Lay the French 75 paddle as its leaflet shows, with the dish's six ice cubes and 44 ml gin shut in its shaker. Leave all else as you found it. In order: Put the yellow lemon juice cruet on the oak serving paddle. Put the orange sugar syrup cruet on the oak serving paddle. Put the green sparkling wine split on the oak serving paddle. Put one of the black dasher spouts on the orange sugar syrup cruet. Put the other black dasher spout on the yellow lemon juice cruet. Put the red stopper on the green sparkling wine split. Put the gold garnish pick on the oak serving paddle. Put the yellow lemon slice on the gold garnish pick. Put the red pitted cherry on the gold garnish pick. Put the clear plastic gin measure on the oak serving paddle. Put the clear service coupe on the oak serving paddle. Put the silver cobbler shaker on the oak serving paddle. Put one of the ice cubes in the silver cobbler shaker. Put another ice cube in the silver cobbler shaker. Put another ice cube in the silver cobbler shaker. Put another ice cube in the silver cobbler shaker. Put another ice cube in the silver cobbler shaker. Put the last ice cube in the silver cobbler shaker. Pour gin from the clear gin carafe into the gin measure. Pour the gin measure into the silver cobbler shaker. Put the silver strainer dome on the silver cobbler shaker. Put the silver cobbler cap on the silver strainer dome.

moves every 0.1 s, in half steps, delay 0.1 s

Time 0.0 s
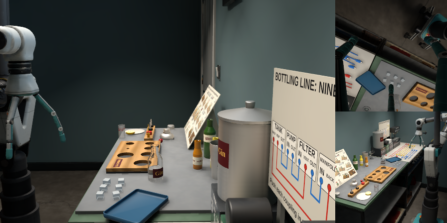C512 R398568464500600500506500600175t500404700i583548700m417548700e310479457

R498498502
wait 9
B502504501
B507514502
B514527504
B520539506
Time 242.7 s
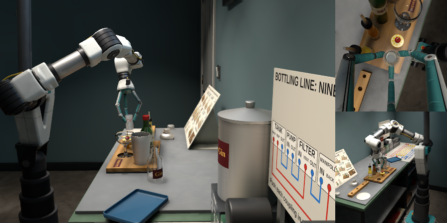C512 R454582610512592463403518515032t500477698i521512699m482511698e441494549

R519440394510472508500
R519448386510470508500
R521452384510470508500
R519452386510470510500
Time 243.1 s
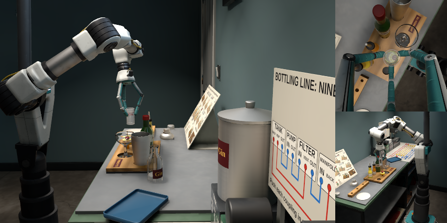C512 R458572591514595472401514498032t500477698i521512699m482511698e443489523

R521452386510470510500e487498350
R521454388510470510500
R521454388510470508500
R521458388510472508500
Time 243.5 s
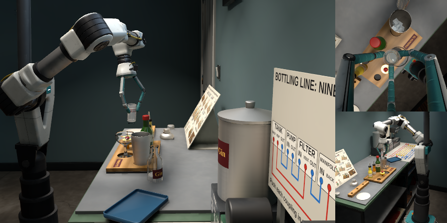C512 R462564571513598482402509480032t500477698i521512699m482511698e439490496

R519478400508476508500
R514508422506482506500
R508536452506488508500
R504552480510494512500
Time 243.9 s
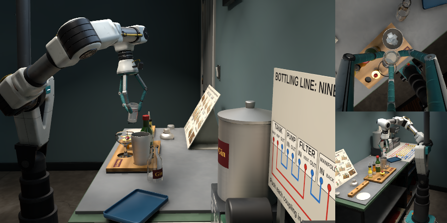C512 R465564555510599489405506468032t500477698i521512699m482511698e436496478

R500550496516498520500
R500534500520500524500t500521494i472484489m525485490
R500516500518500522500
R500504500512500514500
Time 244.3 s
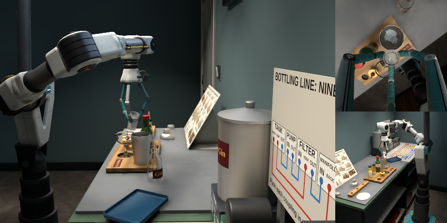C512 R464572555497600500406497467032t500478698i521513699m482510698e437505472

hold
hold
R496498504
hold
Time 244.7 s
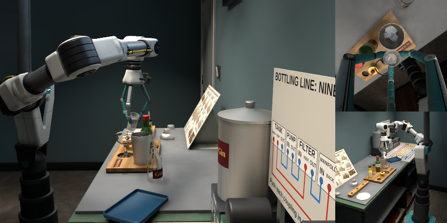C512 R464572555495600502406496467032t500478698i521513699m482510698e437507471

hold
hold
R496498506e498498498
Re498498498
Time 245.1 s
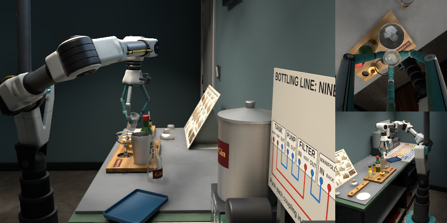C512 R464572555495600502406496467032t500478698i521513699m482510698e437506471

hold
hold
hold
hold
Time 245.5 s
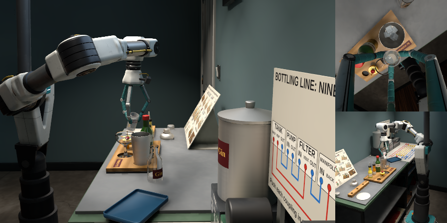C512 R464572556495600502406496467032t500478698i521513699m482510698e437506471

hold
hold
hold
hold
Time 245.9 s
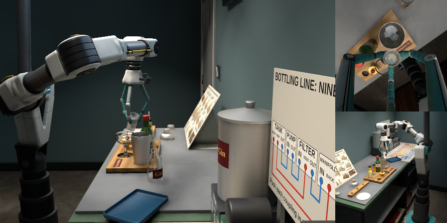C512 R464572556495600502406496467032t500478698i521513699m482510698e437506471

R500502502510500510500
R502506500520500522500
R504510496526500530500
R506510496528500532500
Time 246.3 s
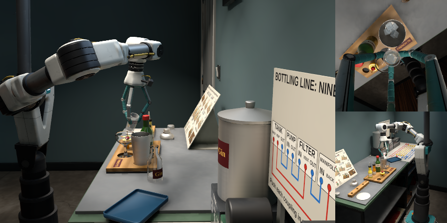C512 R464573556484598511406489466032t500478698i521513699m482510698e437512468

R504510498528500532500
R502512498528500532500
R504510496526500530500
R504508496526500528500
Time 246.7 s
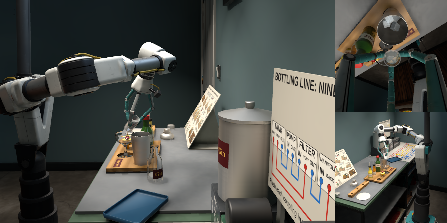C512 R463575556465590527410476463032t500478698i521513699m482510698e438522464

R504506496524500526500
R504508498524500526500
R504508496522500526500
R506508496522500526500e502540496
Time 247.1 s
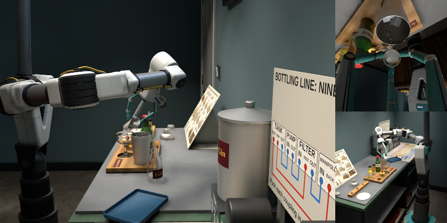C512 R464576556451578540415468459032t500478698i521513699m482510698e439531462

R506506496522500526500
R506504496522500526500
R504504496522500526500
R506504496524500526500
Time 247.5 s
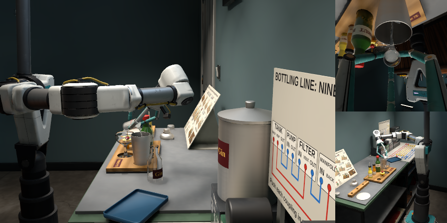C512 R464576555440563550421460454032t500478698i521513699m482510698e439538462

R506504496524500526500
R506504496522500526500
R506502494522500526500
R506502496522500526500
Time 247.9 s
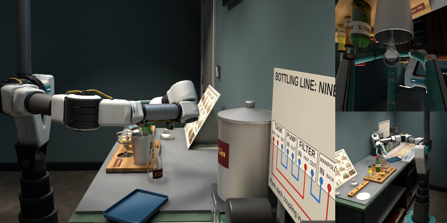C512 R465576555431544557428455448032t500478698i521513699m482510698e440546463

R506500494522500526500
R506500496522500528500
R506500496522500528500
R504500496524500526500
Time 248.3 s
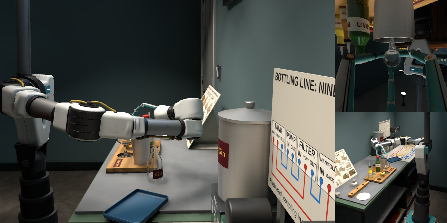C512 R466575554425524562436451441032t500478698i521513699m482510698e441554466

R504500496524500526500
R504500496522500524500
R502500498514500516500
R500498500
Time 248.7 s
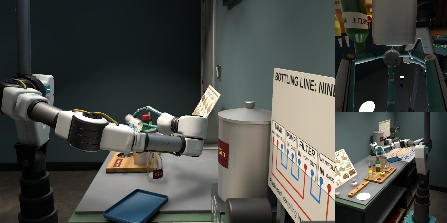C512 R468574553423505564443450435032t500478698i521513699m482510698e441562468

hold
hold
hold
hold
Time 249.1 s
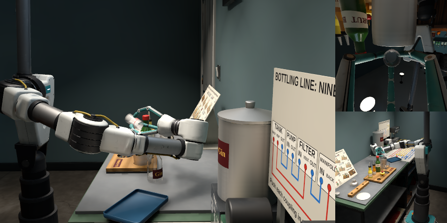C512 R468574552423504564443450435032t500478698i521513699m482510698e441562468

hold
hold
hold
hold
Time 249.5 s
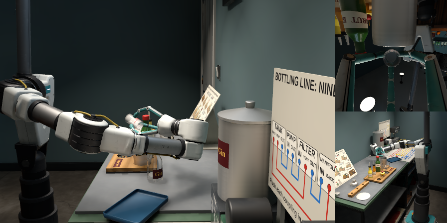C512 R468574552423504564443450435032t500478698i521513699m482510698e441562469

hold
hold
hold
hold
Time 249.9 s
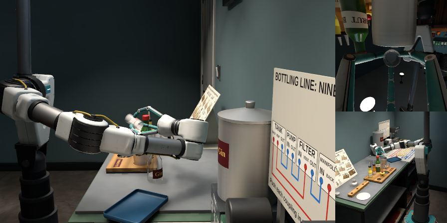C512 R468574552423504564443450435032t500478698i521513699m482510698e441562469

hold
R494498506490500488500
R490496510480500478500
R486494514472500468500
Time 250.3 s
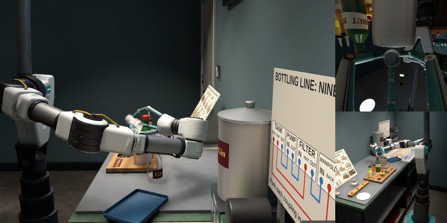C512 R467574553424511563440450437032t500478698i521513699m482510698e441559468

R486494514468500466500
R486496512468500464500e498436482
R486494512470500464500e496436482
R486494512470500464500
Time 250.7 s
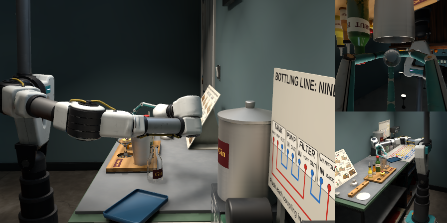C512 R465576555429539559430453446032t500478698i521513699m482510698e441548464

R488492512470500464500
R488490512470500466500
R488488512470500466500
R488488510470500464500
